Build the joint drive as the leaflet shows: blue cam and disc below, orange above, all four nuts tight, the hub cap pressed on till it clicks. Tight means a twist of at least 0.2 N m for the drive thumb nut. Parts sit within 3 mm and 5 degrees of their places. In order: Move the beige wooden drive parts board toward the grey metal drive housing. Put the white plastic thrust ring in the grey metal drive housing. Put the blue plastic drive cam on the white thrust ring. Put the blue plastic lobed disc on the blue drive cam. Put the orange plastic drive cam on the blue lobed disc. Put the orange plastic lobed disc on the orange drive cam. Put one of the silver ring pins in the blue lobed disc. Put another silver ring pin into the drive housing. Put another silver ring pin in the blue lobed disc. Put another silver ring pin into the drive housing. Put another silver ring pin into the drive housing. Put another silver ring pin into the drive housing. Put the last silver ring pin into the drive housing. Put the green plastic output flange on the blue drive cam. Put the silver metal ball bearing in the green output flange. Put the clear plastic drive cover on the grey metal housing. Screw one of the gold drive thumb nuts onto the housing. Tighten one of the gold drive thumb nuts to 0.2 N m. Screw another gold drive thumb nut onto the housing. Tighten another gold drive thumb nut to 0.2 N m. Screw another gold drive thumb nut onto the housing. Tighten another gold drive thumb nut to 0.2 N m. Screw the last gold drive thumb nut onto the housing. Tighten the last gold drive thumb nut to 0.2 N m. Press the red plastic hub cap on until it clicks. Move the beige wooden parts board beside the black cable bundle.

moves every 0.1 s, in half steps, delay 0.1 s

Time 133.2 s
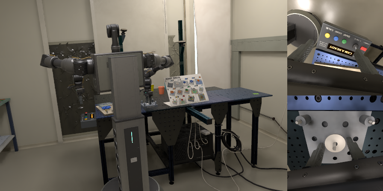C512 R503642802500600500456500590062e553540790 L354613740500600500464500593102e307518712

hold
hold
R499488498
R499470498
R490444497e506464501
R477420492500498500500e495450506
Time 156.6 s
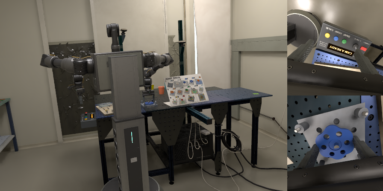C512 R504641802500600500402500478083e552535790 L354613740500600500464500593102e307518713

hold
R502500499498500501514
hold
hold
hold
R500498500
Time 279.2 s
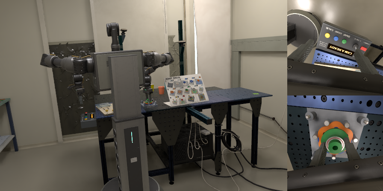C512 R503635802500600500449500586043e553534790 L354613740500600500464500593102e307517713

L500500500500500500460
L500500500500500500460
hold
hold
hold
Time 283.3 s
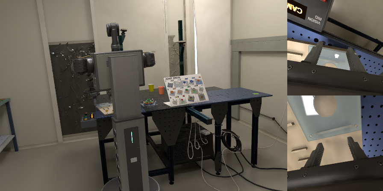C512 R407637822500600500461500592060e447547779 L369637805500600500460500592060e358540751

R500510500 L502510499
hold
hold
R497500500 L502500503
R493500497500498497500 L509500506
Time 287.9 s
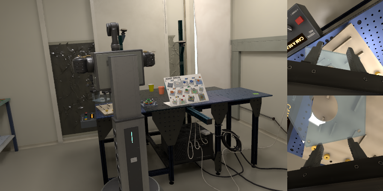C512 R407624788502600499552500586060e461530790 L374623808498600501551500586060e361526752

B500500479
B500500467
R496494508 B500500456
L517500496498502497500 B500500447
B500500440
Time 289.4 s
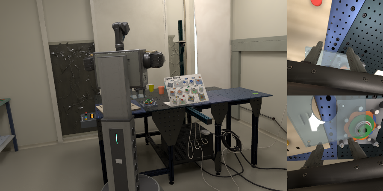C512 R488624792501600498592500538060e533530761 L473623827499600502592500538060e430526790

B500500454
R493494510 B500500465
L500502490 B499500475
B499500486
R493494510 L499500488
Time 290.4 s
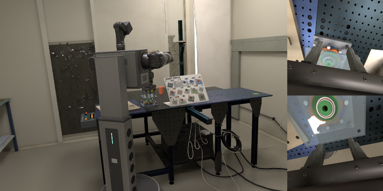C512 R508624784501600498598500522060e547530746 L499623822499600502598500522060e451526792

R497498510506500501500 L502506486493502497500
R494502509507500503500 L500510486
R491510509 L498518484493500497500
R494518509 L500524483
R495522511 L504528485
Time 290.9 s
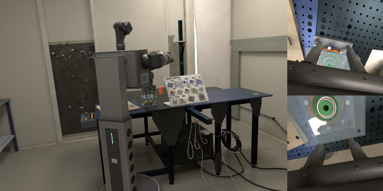C512 R507625783500600499597500522060e547531746 L498625821500600500597500523060e450528793

R496520512 L505526487
R497514510 L504522485
R497508510 L504514485
L505508487
R496498512 L505504487
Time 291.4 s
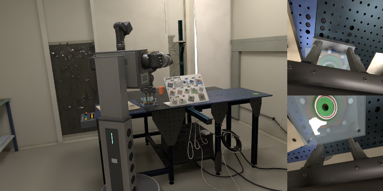C512 R507631783500600499597500522060e546535746 L498630821500600500597500523060e450532792

hold
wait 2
R498496511 L505504487
R498500511 L507508485494502499500
R498504511 L507510485
R498504511 L507512485
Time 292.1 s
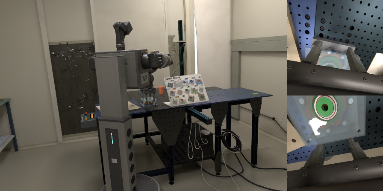C512 R507631783500600499598500522060e546536746 L498631821500600500597500522060e451532792

R496504512 L504512485
R496504512 L504510485
R496506512506502501500 L504510485
R498506511 L507512485e499516496
R498504511 L506512484e498516497
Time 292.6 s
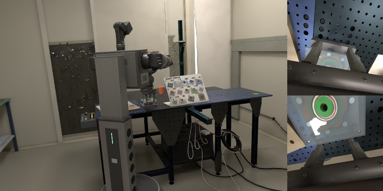C512 R507634783500600499598500522060e546537746 L498633821500600500597500522060e451534791

R498504511 L506512484e503516498
R498502514 L504508485
L504506485
hold
hold
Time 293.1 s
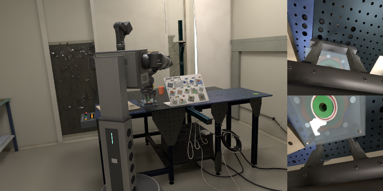C512 R507636783500600499598500522060e545539746 L498635821500600500597500522060e451537791

hold
R500488500 L502494496496502498500
R503476490 L499480506
R504452488 L489446508497498500500
R503436490e521452495 L471420501498492501500
R499444496 L435432485500480500500
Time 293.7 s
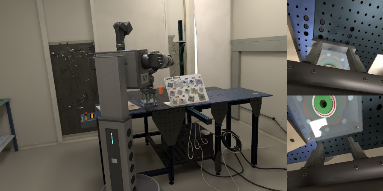C512 R508631782500600501598500521060e549536745 L498631822500600499598500522060e450534792

R499464498 L403460473500470500500
R497484500 L385480469497466500500
R498494501 L384486467497464500500
L383490463498464501500e376486522
L385488462498464501500
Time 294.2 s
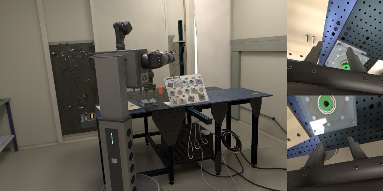C512 R507622781500600501598500521060e551529745 L474620816501600499589500546060e420524804

L386488463498464501500
L384490464498464501500
L383490463498464501500
L384490464498464501500
L387490465497464502500
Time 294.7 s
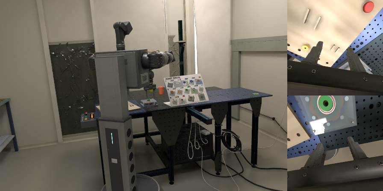C512 R508622781500600501598500521060e551529745 L444616807501600499570500572060e388522805

L392490466497466502500e395490469
L408490470498472501500e408492467
L424492476500478503500
L447496484500484503500
L469498490498490501500
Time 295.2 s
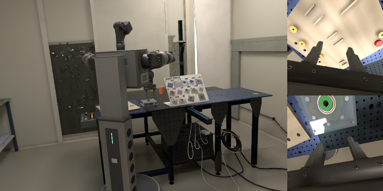C512 R508622781500600501598500521060e551529745 L418614799501600499547501588060e362521798

L487498495
L496500498500498500500
hold
hold
hold
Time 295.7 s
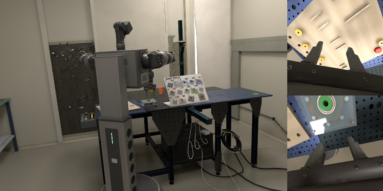C512 R508622781500600501598500521060e551529745 L414613798501600498543501590060e358521795

B500500502
B500500509
B500500520
L497500500 B500500531
R496498501 L494500499 B500500540
B500500549
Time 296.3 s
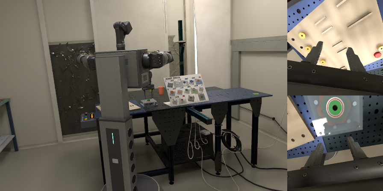C512 R502622784500600501596500527060e546529750 L407613796501600498538501593060e351521790

B500500557
R500500500 B500500565
R499500498500498500500 L499498498 B500500570
R497500500 B500500575
B500500578
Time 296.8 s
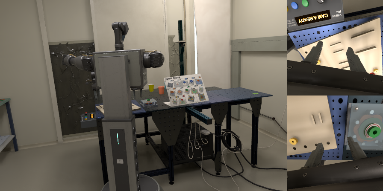C512 R474622792499600501588500548060e525529769 L379613782501600499516501599060e326521764

L499500498 B500500580
B500500578
B500500578
B500500575
B501500572
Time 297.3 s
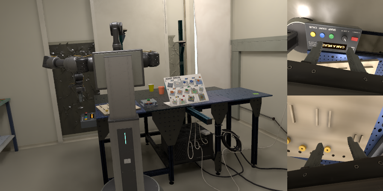C512 R436622793499600501570500572060e492529786 L348613755502600499487501599060e303521722

B501500565
B500500559
B500500551
L503498500 B500500543
R503500500 B500500534
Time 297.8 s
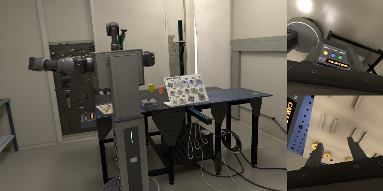C512 R406622785499600501550500586060e462529792 L330613728502600500463501593060e294521685

R503500500 L502500503 B500500523
R504500502 B500500512
R504500502500502500500 L503500505
hold
hold
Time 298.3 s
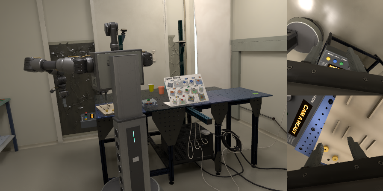C512 R398622782499600501544500590060e453529792 L326614719502600500456501590060e293521673

hold
hold
R515500497499484498476
R535500495499466498500
R563500492499440498500
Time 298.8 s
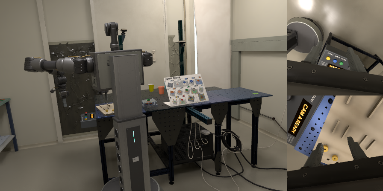C512 R399622781499600501540500591060e454529793 L326614719502600500456501590060e293521674

R587500488499416498500
R601498487500402500500e570472534
R603498486500398500500e571472531
R603500486499398498500e567474526
R600502485499400498500
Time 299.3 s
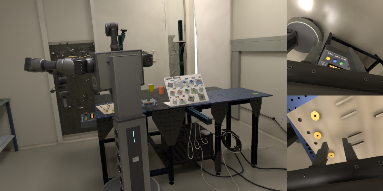C512 R421622778500600501468499595036e469524800 L326614719502600500456501590060e293521674

R586510486499414498500
R569518490500432500500
R543522494500458500500
R522522497499478498500
R506514498
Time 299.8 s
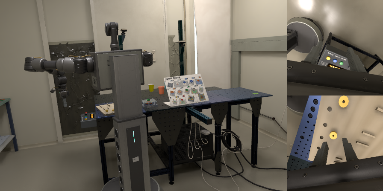C512 R441626775500600500415499553036e483524804 L326613719502600500456501590060e293521674

R502506499500498500500
R500500500
hold
hold
R500512500
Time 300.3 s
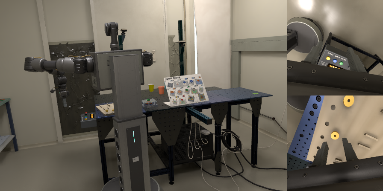C512 R442627775500600500413500549036e483525804 L326613719502600500456501590060e293521674

R500524500
R503542500
R503552500
R503552500e491540494
R500542500
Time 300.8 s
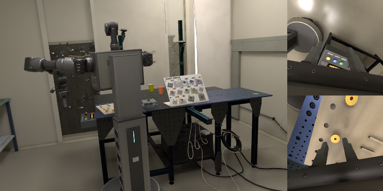C512 R442635775500600500413500549036e483532804 L326614719502600500456501590060e293521674

R500530500
R500518500
R500508500
hold
hold
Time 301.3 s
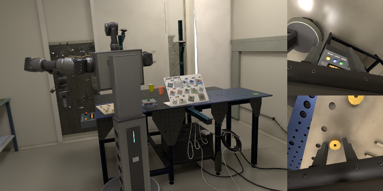C512 R442642775500600500413500549036e482537804 L326613719502600500456501590060e293521674

hold
R500500500500500500477
hold
hold
hold
hold
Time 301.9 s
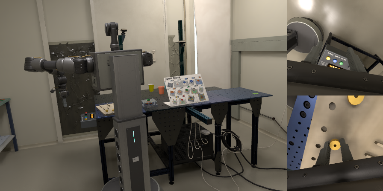C512 R442642775500600500413500549025e482537804 L326614719502600500456501590060e293521674

hold
R500496500
R500490500
R501478502
R502466499
R500454500
R500442500
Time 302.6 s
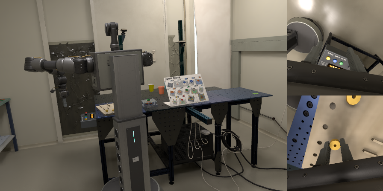C512 R442637775500600500413500549025e483534804 L326614719502600500456501590060e293521674

R509434506500490497500
R526432516500472497500e528432505
R553446533500446500500e567442509
R580470551498422501500e603462510
R597490561497404500500e617482506
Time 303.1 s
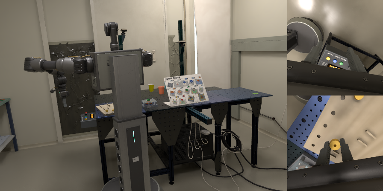C512 R449622780500600501403500523025e490520805 L326614719502600500456501590060e293521674

R602498565500398500500e622486499
R602500565500396500500e621492490
R601498566500394500500e620490483
R598500563500396500500e609492477
R597498561500398500500e605504472
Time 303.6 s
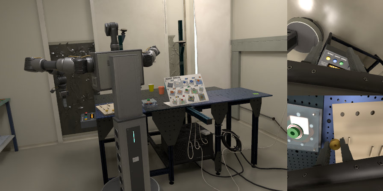C512 R476621796500600500423500436025e522516804 L326614719502600500456501590060e293521674

R598500563502398499500e600510468
R602500565502396499500e592508464
R597500564500398500500e582512464
R590504558500406500500e575528464
R576512549500420500500e561544469
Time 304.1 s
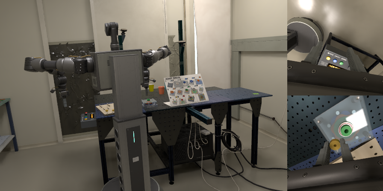C512 R502621812500600500503500400025e548518795 L326613719502600500456501590060e293521674

R559526534502440499500
R535534522502462499500
R515530511502482499500
R502520503500494500500
hold
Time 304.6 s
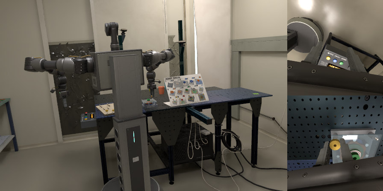C512 R514628819500600500541500409025e556525790 L326613719502600500456501590060e293521674

R500502500
hold
hold
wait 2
R499498498
R497498500
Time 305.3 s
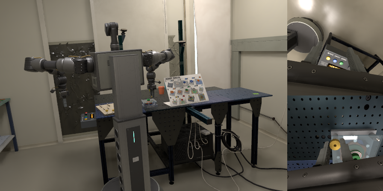C512 R513629819500600500541500409025e556526791 L326614719502600500456501590060e293521674

hold
hold
hold
R499502498
R500504497
R500508497
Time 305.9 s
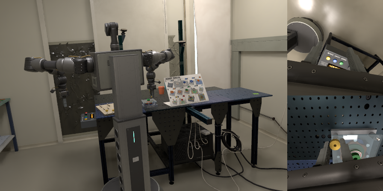C512 R513629819500600500541500409025e555526791 L326613719502600500456501590060e293521674

R500508500
R500508500
R500508500
R500508500
hold
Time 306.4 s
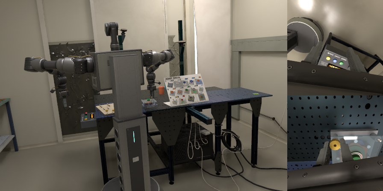C512 R513631819500600500541500409025e555527791 L326613719502600500456501590060e293521674

hold
hold
R498502501500546500500e505518497
R498502501500592500500
R498502501500612500500
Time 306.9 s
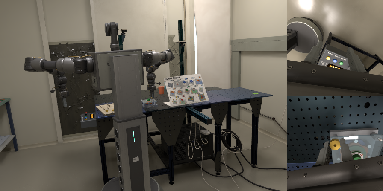C512 R513631819500600500530500405025e555529791 L326614719502600500456501590060e293521674

R497502500500614500500
R497502500500616500500
R497502500500616500500
R497502500500616500500e500506500
R497502500500616500500
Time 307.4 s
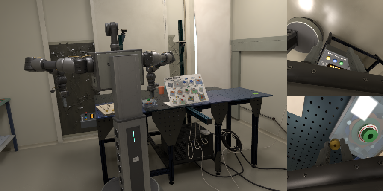C512 R513631819501600500435500424025e557532790 L326613719502600500456501590060e293521674

R497502500500616500500
R497502500500616500500
R497502500500618500500
R497502500502616499500e498502501
R497502500502616499500
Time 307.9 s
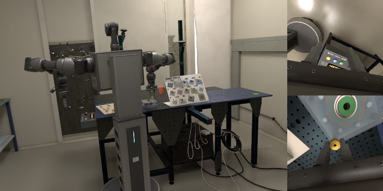C512 R513632819500600500402500518025e557535789 L326613719502600500456501590060e293521674

R497502500500616500500e498498501
R497502500500616500500
R497502500500616500500
R497502500501616502500
R497502500501614502500
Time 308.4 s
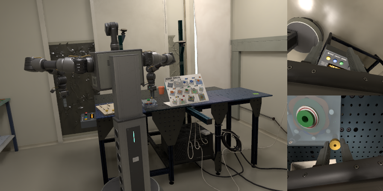C512 R514632819501600500467500594025e558535789 L326613719502600500456501590060e293521674

R497502500500616500500
R497502500500616500500e498502501
R496502501501616502500
R496502501501616502500
R496502501501616502500
